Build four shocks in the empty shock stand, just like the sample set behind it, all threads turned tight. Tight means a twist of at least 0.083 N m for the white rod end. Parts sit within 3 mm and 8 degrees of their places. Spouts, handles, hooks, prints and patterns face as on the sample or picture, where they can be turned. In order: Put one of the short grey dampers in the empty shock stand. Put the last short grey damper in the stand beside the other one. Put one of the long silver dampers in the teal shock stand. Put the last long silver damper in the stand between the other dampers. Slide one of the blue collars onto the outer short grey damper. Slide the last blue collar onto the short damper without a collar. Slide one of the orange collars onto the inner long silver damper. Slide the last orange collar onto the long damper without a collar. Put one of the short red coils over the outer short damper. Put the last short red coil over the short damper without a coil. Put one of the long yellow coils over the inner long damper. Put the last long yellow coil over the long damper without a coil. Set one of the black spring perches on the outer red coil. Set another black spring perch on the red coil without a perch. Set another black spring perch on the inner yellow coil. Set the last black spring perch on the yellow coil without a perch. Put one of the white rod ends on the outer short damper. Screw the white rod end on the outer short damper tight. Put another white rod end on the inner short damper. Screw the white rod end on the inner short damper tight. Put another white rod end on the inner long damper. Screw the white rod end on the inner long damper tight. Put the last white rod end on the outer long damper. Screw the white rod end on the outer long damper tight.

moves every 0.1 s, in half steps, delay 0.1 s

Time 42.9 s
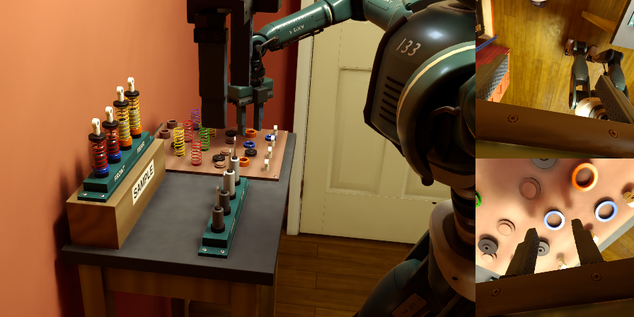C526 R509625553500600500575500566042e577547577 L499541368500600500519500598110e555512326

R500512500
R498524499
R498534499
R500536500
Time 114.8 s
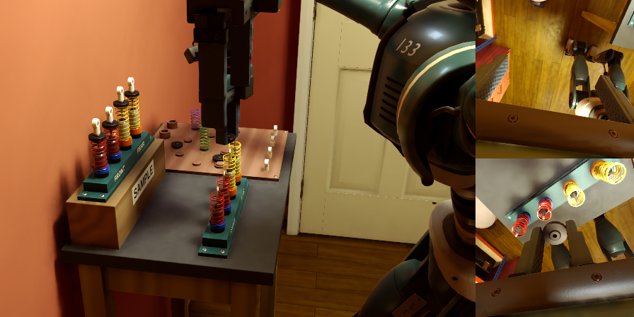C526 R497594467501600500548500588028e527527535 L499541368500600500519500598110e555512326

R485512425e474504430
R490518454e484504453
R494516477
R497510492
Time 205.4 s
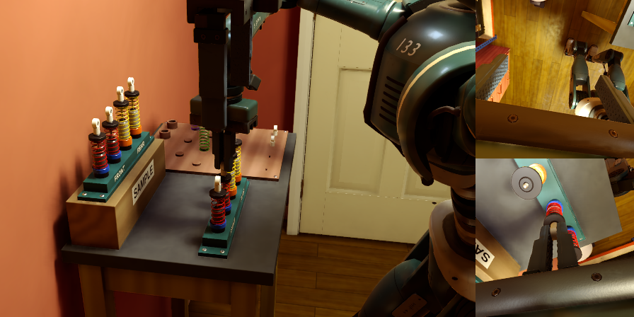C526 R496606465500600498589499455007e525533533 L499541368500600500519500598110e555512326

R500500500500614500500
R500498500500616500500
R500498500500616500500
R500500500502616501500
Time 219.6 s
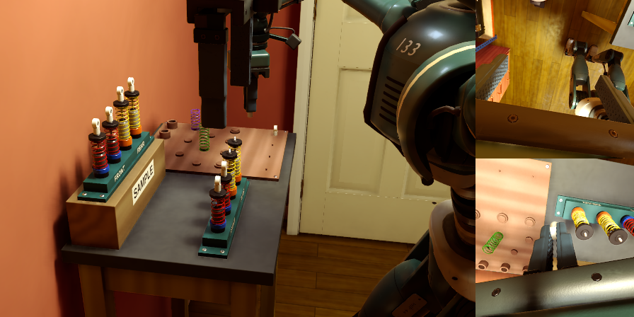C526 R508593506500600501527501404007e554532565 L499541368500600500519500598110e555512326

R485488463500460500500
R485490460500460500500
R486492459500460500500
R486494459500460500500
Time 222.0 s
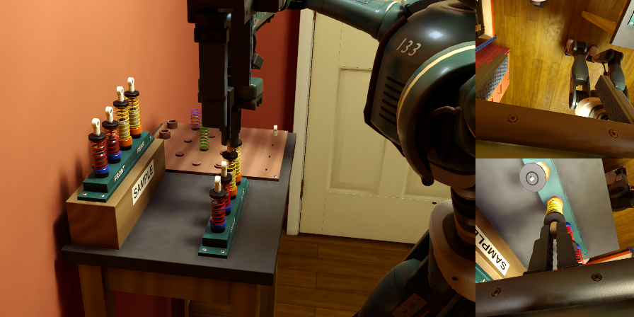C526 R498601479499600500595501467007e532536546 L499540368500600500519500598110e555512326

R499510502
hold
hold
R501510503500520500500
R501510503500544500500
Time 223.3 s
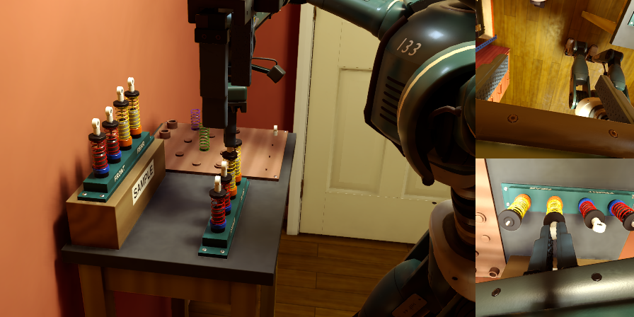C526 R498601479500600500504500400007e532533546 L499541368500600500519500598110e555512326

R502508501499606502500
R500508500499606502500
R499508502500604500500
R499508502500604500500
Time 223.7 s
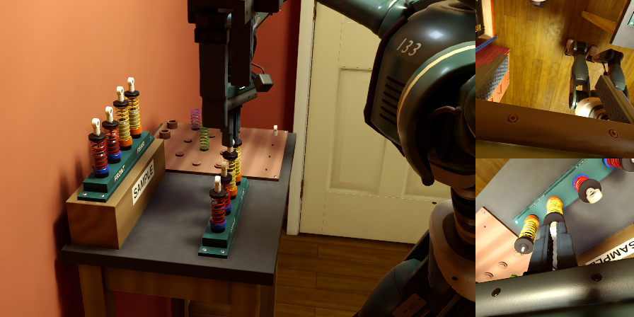C526 R498601479499600500435499424007e533530545 L499541368500600500519500598110e555512326

R500508500499604502500e502482492
R500508500499598502500e503480490
R500508500500564500500
R499508502500526500500
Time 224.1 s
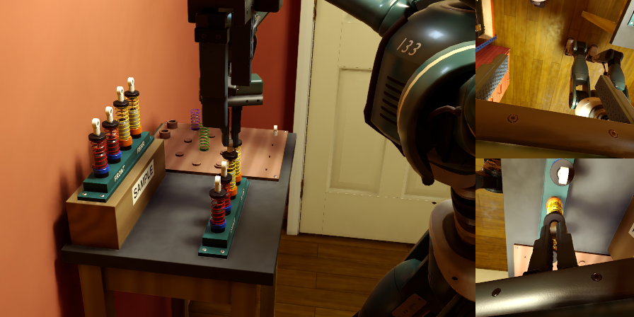C526 R498601479499600500401499485007e534526544 L499541368500600500519500598110e555512326

hold
hold
R500508500500476500517
R500508500501450498500
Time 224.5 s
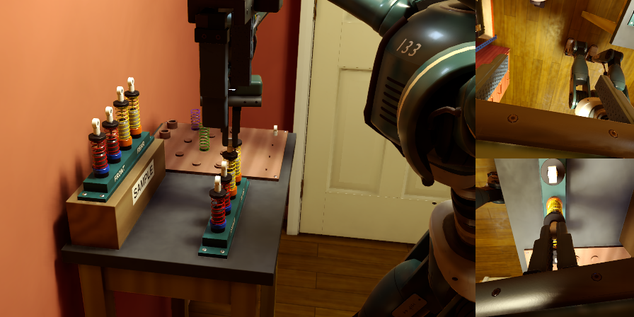C526 R498601479499600500400499496007e534525544 L499541368500600500519500598110e555512326

R499508502501420498500
R497502501500398500500
R500500500500386500500
R500500500502382501500e498510504
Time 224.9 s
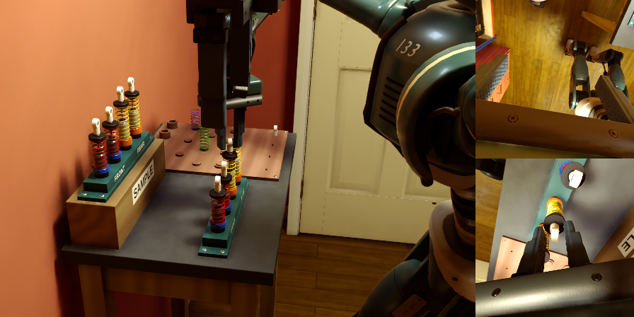C526 R498602480500600500415499447024e533529545 L499541368500600500519500598110e555512326

R500500500500382500500
R500500500501382498500
R500500500501384498500
R500500500500386500500
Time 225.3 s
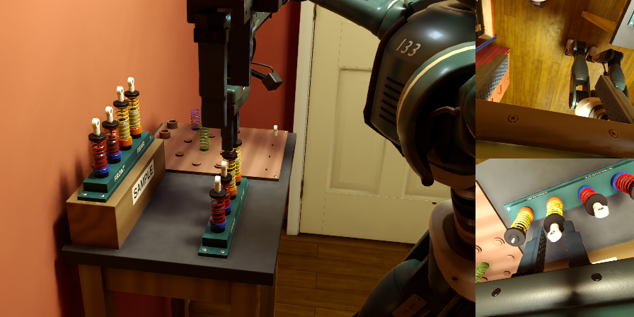C526 R498602480500600500484500401024e532532546 L499541368500600500519500598110e555512326

R500500500500384500500
R500500500501384498500e497510501
R500500500503384499500
R500502500500384500500
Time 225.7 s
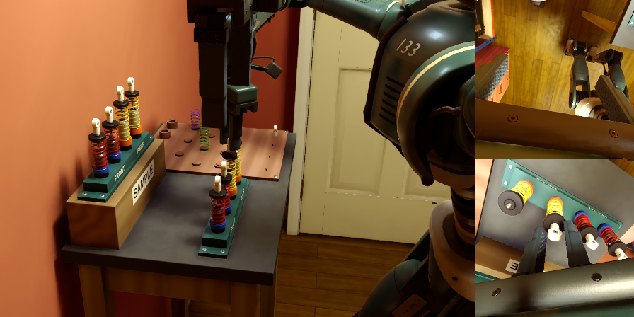C526 R498602480499600500562500421024e532535546 L499541368500600500519500598110e555512326

R500502500500384500500
R500500500501392498476e499506502
hold
R500500500500492500500
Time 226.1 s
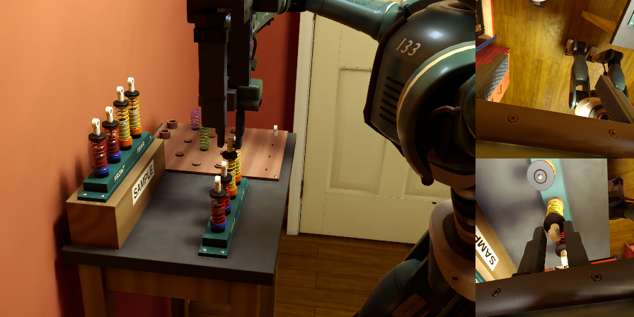C526 R498602480499600500600501491018e532538547 L499541368500600500519500598110e555512326

R500500500500528500500
R500500500500540500500
R500500500500528500500
hold
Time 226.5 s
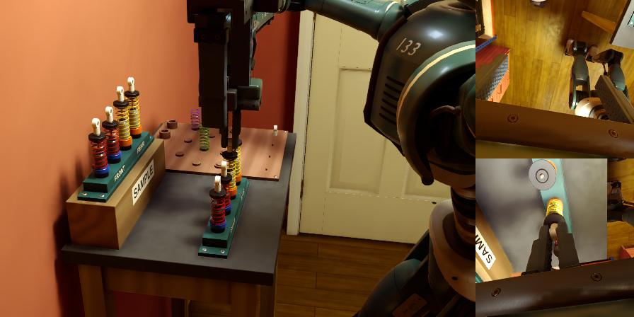C526 R498602480499600500598501482009e532537547 L499541368500600500519500598110e555512326

hold
hold
hold
R500500500500480500514
R500500500500454500500
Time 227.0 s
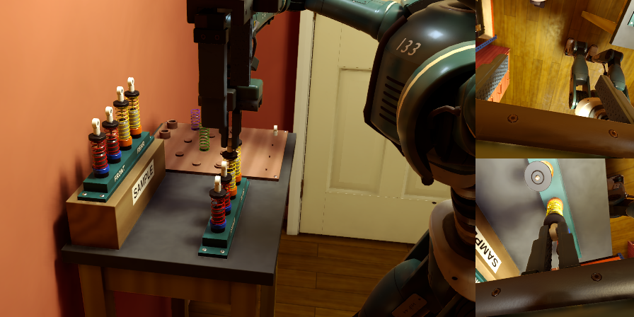C526 R498602480499600500598501479011e532537547 L499541368500600500519500598110e555512326

R500502500500428500500
R500500500500410500500
R500500500501400498500e498506499
R500500500501396498500
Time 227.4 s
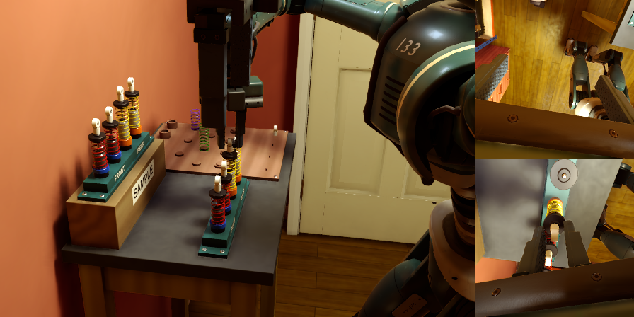C526 R498602480499600500594501533023e532539547 L499541368500600500519500598110e555512326

R500500500501396498500
R500500500501398498500
R500500500500398500500e500504500
R500502500500398500500
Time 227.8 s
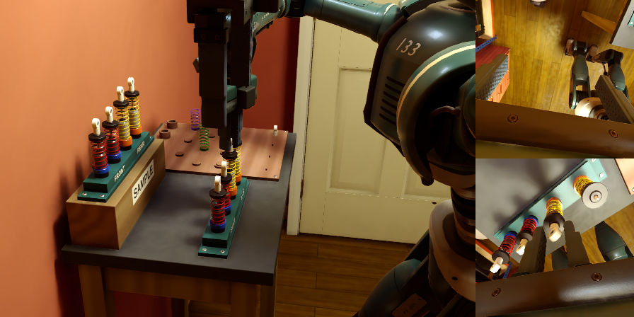C526 R498602480499600500547500588023e531541547 L499541368500600500519500598110e555512326

R500500500501398498500
R500500500501398498500
R500500500501396498500
R500500500501396498500e498504499
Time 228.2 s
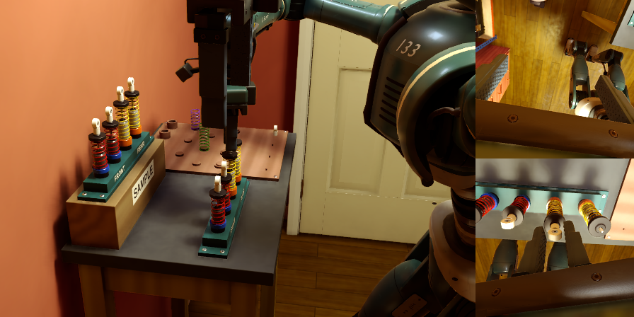C526 R498602480499600500476500597023e531542548 L499541368500600500519500598110e555512326

R500500500501398498500
R500500500500408500477
R500502500500460500500
R500500500500520500500
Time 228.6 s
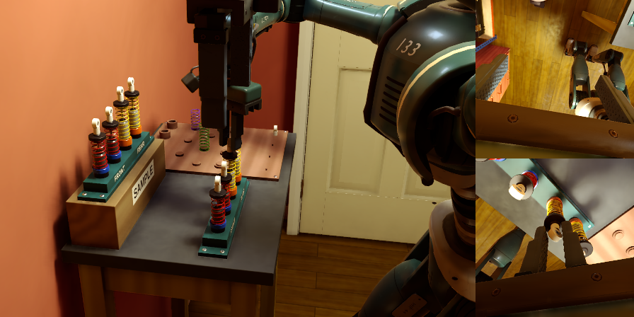C526 R498602480499600500421500561015e531544548 L499541368500600500519500598110e555512326

R500500500500566500500
R500500500499590502500e501488498
R500500500499602502500
R500500500499604502500
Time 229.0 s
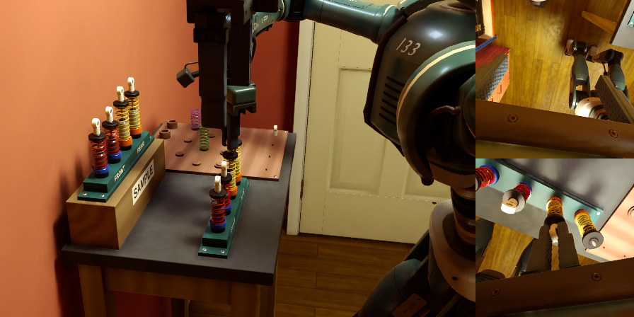C526 R498602480499600500459500591009e531543548 L499541368500600500519500598110e555512326

R500500500500602500500
R498500499499602502500
R500500500499602502500e503486499
R500500500499602502500
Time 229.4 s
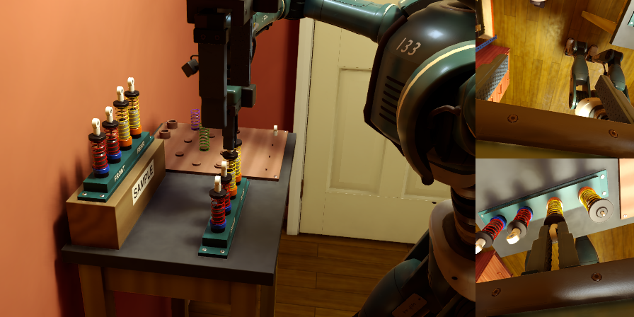C526 R498602479500600500532500595009e531542548 L499541368500600500519500598110e555512326

R500500500499602502500
R498500499499602502500
R497500501499602502500
R499500502500604500500e500488496
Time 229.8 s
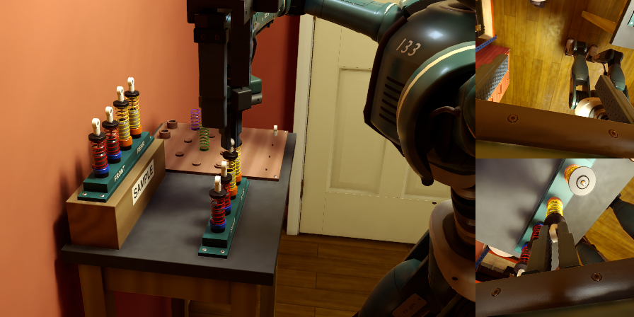C526 R498602479499600499587501549009e531540547 L499541368500600500519500598110e555512326

R500500500501604503500
R500498500501596503500
R500498500502562501500
R499500502500524500500
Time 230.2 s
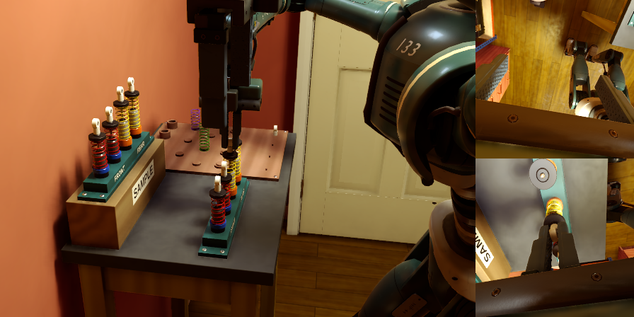C526 R498602479499600500598501482009e532538547 L499541368500600500519500598110e555512326

hold
hold
hold
hold
R500500500502480501514
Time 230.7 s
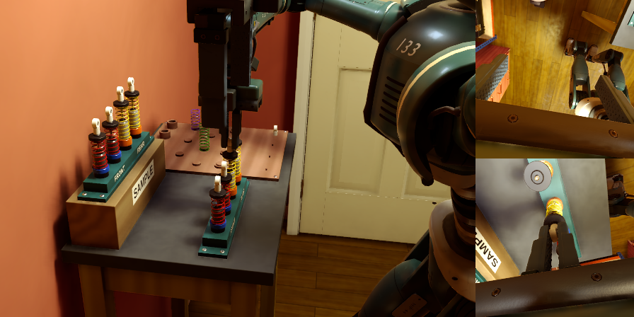C526 R498602479499600499598500478009e532538547 L499541368500600500519500598110e555512326

R500500500502454501500
R500500500500428500500
R500500500500410500500e500502500
R498500499500400500500
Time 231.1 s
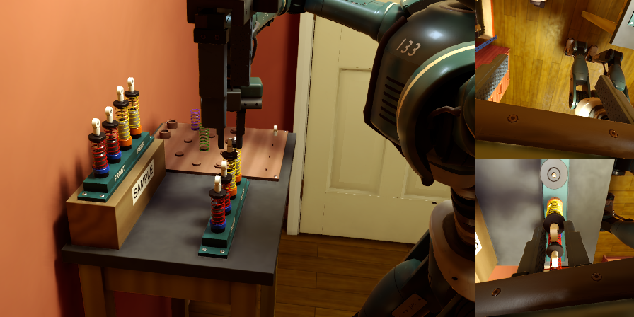C526 R498602480499600500599501515023e532539547 L499541368500600500519500598110e555512326

R500500500500396500500
R500500500501398498500
R500500500501398498500
R498500499500398500500
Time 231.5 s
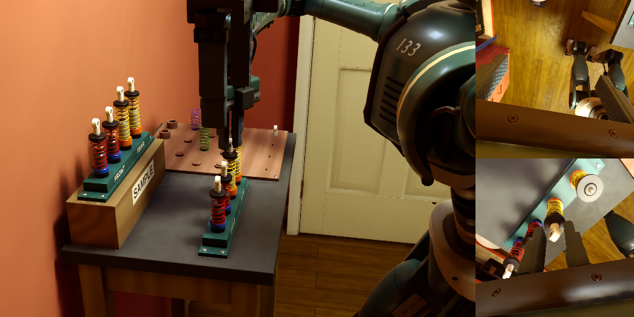C526 R498602480499600499563501578023e532540548 L499541368500600500519500598110e555512326

R500500500500396500500e501504503
R502500501500398500500
R500500500500398500500
R500500500500398500500
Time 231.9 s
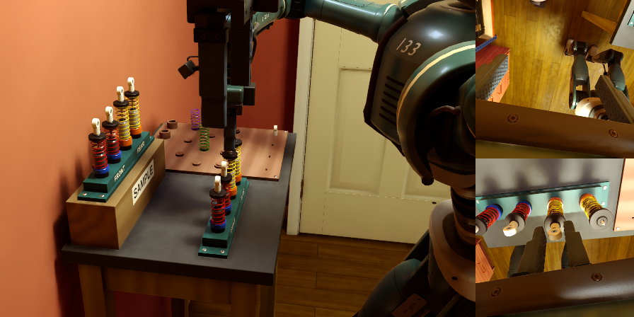C526 R498602480499600499494501600023e532542548 L499541368500600500519500598110e555512326

R500500500502398501500
R500500500502398501500e500500500
R501500498501408498477
R500500500501460498500
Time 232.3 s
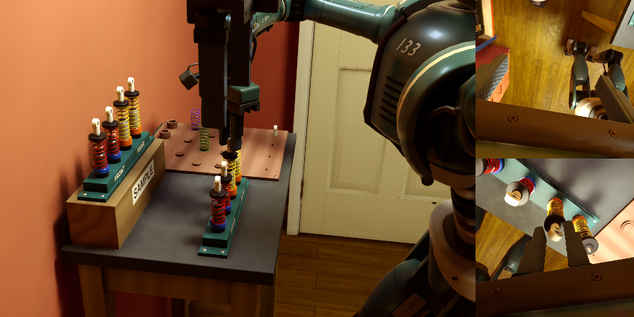C526 R498602479499600499429500571023e531543548 L499541368500600500519500598110e555512326

R500502500500518500500
R500500500499566502500
R500500500500592500500
R500500500500602500500
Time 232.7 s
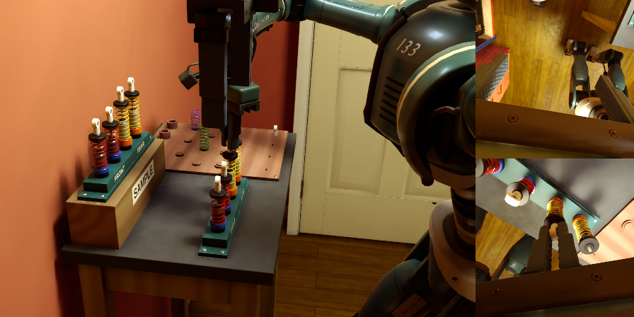C526 R498602479499600499444501583009e531543548 L499541368500600500519500598110e555512326

R500500500500602500500e501488498
R500500500499602502500
R500500500499602502500
R499500502500602500500
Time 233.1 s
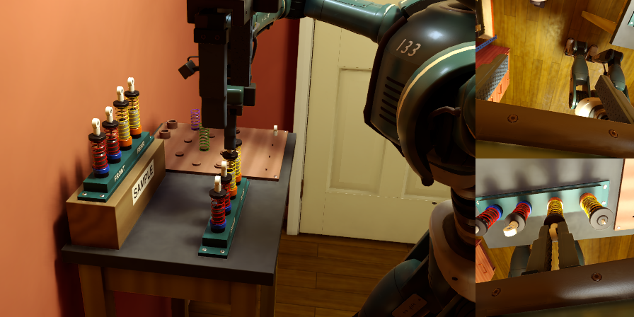C526 R498602479499600499513501599009e531541548 L499541368500600500519500598110e555512326

R499500502500602500500
R500500500500604500500e501486498
R500500500499602502500
R500500500500602500500
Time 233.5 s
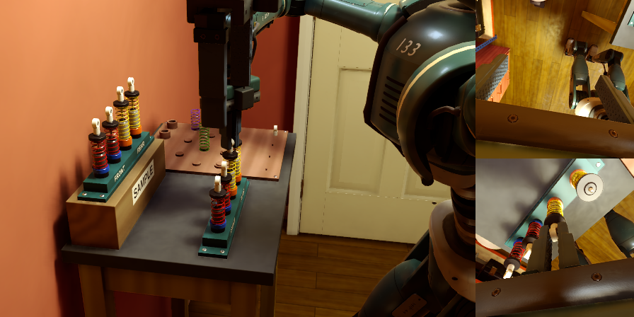C526 R498602479499600499577501564009e532540548 L499541368500600500519500598110e555512326

R500500500500604500500
R500500500500604500500
R500500500500596500500e503486499
R500500500500560500500
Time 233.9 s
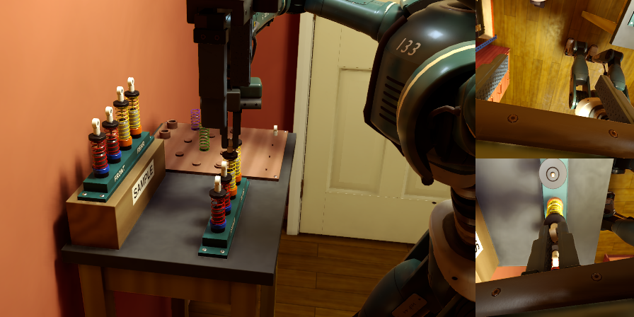C526 R498602479499600500600501497009e532538547 L499541368500600500519500598110e555512326

R500500500502524501500
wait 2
R500500500500500500500
hold
R500500500500490500514
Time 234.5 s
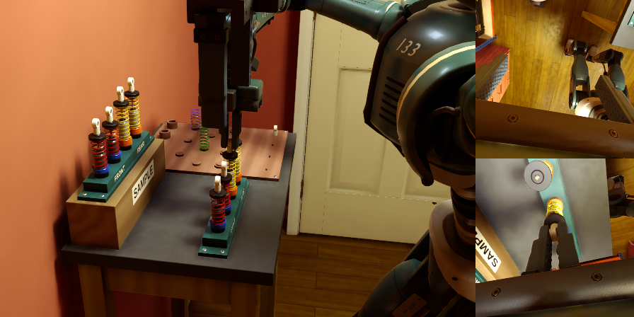C526 R498602479499600500598501478009e532537547 L499541368500600500519500598110e555512326

R500500500500468500500
R500500500500442500500
R499500502501418498500
R499500502501404498500
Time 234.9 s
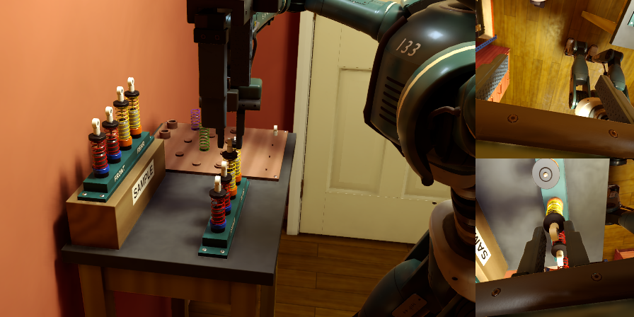C526 R498602479499600500600501500023e532538547 L499541368500600500519500598110e555512326

R500500500501398498500
R501500498501396498500e498504499
R500500500501396498500
R500500500500398500500
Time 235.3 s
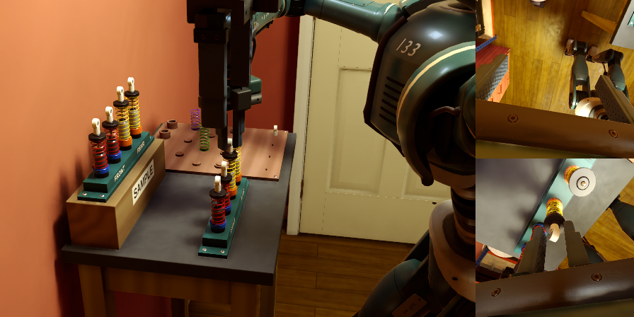C526 R498602480500600500576500565023e531540547 L499541368500600500519500598110e555512326

R500500500500398500500
R500500500501398498500
R500500500501396498500e497502496
R500500500501396498500
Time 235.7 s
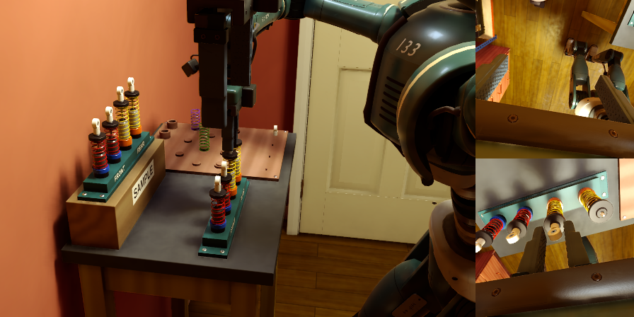C526 R498602480499600500513500599023e531542548 L499541368500600500519500598110e555512326

R500500500501398498500
R500500500501398498500
R500500500500398500500
R500500500500430500477
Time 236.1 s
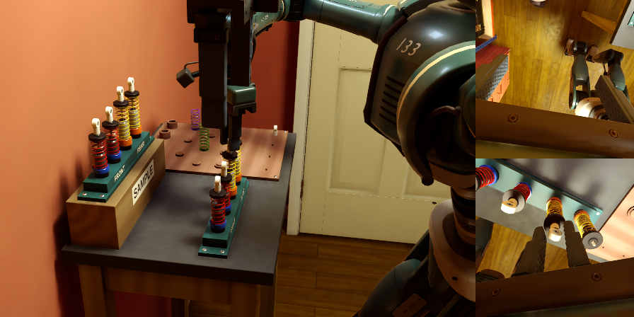C526 R498602480500600500443500582023e531543548 L499541368500600500519500598110e555512326

R500500500500490500500
R500500500500546500500e501488498
R500500500500582500500
R500500500499596502500
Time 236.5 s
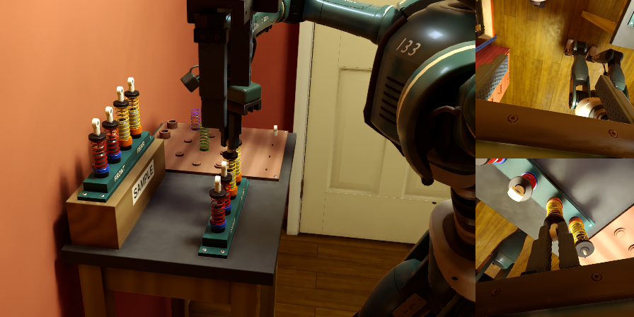C526 R498602480499600500431499572010e531543548 L499541368500600500519500598110e555512326

R500500500499602502500
R500500500499604502500
R500500500499604502500
R500500500499602502500e501488498
